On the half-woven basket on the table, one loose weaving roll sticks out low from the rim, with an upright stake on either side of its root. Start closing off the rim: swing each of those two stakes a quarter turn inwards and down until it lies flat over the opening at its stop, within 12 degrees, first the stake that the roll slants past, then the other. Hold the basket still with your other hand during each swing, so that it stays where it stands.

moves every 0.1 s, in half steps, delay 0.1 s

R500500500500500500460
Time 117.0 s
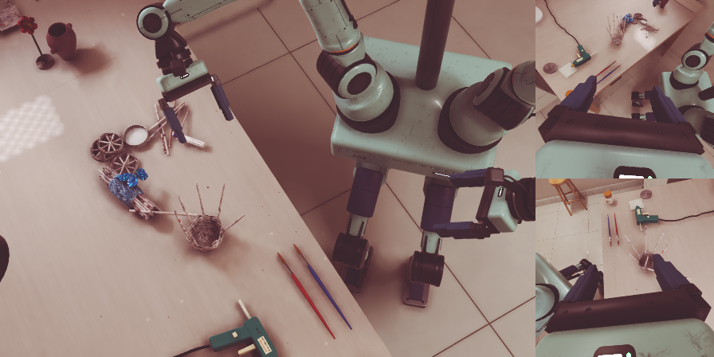C560 R449836470536566434413497450094e499781525 L558814414427562528537502593094e623786468

R498502501500500500460 L489508504500498500500
R496504500500500500460 L474520510500494500500
R491506499500500500460 L447540523501488502500
R487510499500498500460 L422558532501484502500
R482514498500498500486 L404572539501480504500
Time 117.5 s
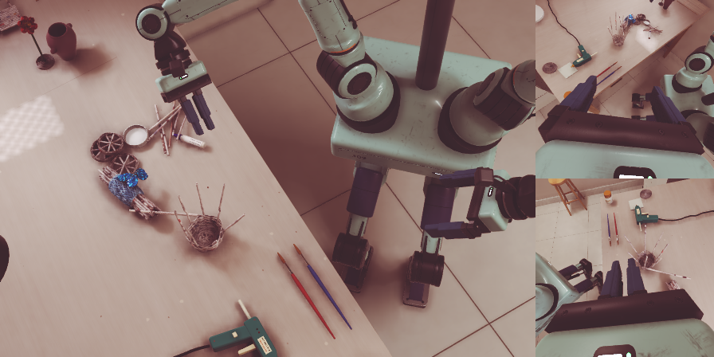C560 R448836470536566434413497450000e499781524 L552818415426562525534502594094e624785469

R478518498502498499500 L394578543501478504500
R473520496502498499500 L392582544500476504500
R468524495 L391582544500476504500
R464526495502496499500 L392582544499474503500
R462528495 L391582544501474504500
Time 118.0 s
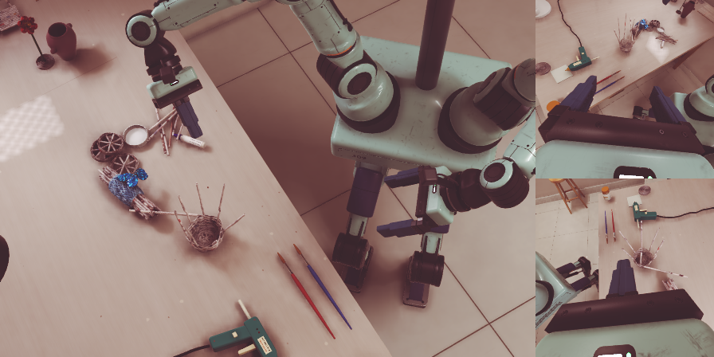C560 R443840469537566435414498449000e493782521 L531834424421560514519502598094e624784473

R462528495502496499500 L392582544501476504500
R462528495 L391584544501476504500
R464528495503496501500 L391582544500476504500
R464530495 L391582544500476504500
R468524495 L409570537501478502500
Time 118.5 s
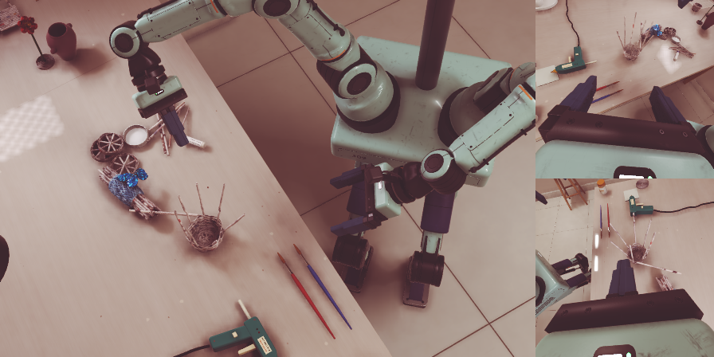C560 R435846468539567437415499447000e485787517 L508851433418557501502502600094e617785467

R478518498 L437554526500484500500
R487510499 L462538517
R491506499500498500500 L473528513500494500500e494532445
R491506499 L476520509500494500500e506544431
R491506499 L478518509e510552425
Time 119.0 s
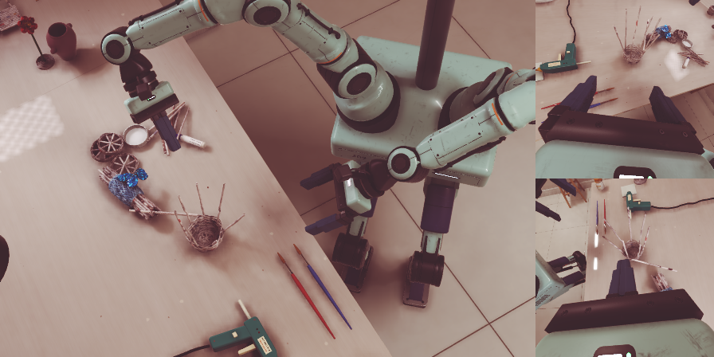C560 R431849468540568438416499446000e480789514 L497861438418557493493502600094e608789458

R491506499 L477512507501494502500e508552431
R493506498 L478512509501494502500
R493506498 L476512509501494504500
R489510498 L459528516501492502500
R482514498502498499500 L433550526501486504500
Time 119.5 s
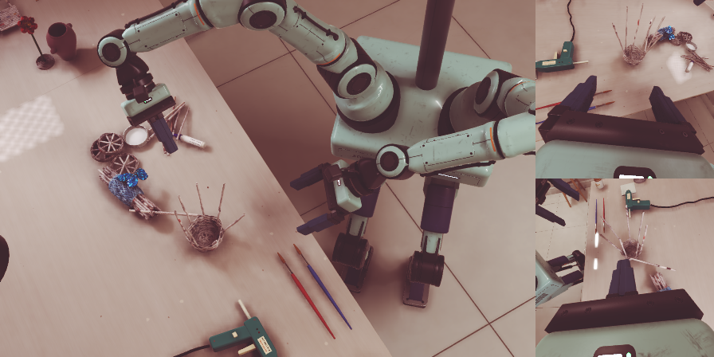C560 R429850468540568438416499445000e478791513 L492864440418557490488501599094e608798445

R478516498 L409568535501480504500
R477516496 L396576542500476504500
R481514496 L404570541500478504500
R487510499 L422560536500482504500
L447542525501488502500
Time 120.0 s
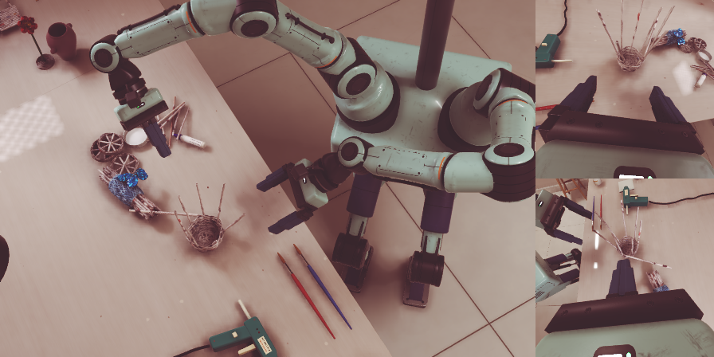C560 R426853467541568439417500444000e474794511 L474877447419555479475500597094e589817431

R496504500
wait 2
R500500500
hold
R499502498500498500500 L496502500
R500510494501494502500 L483512496499498503500
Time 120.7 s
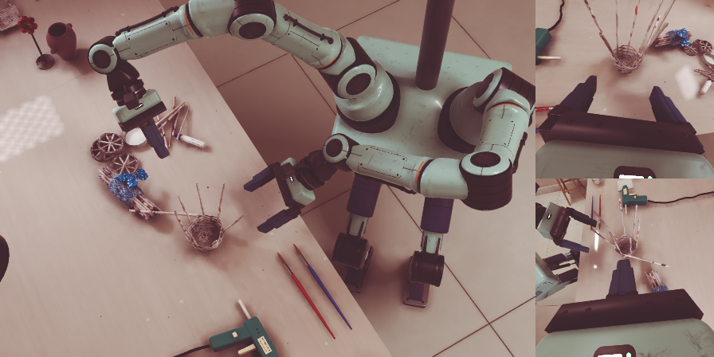C560 R425854467541568439417500445000e473795511 L469881449420555476471500596094e579824431

R497522486501488502500 L464526490498496507500
R495538476501480502500 L439544485496494512500
R493554466500474500500 L419554480495492515500
R492566458500468500500 L412554478494494517500
R492572456501466502500 L413546475493494520500
